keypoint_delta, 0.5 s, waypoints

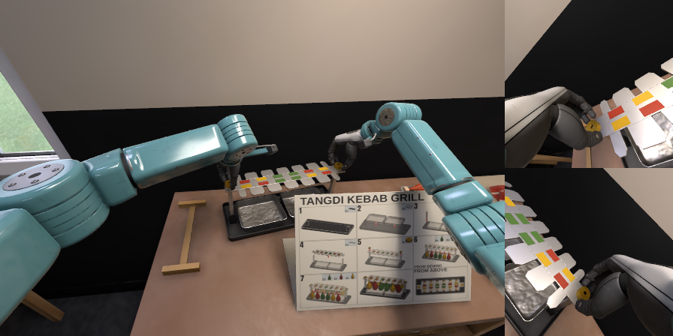R 286 381 540, 1 100 -1, -41 1 91, 25, tips 15 27 125, 24 68 125, 6 67 125. L -67 380 450, 0 100 -1, 47 -1 -88, 25, tips 15 -27 125, 24 -68 125, 6 -67 125. Base. Head -6 36. Camera 562, 0 59 81, 100 0 0

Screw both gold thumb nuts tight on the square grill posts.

R500499500488501522509500482t501512497i499495499m500494498 L500500499487501521510500482t500489498i499505500m500506499 B500500500
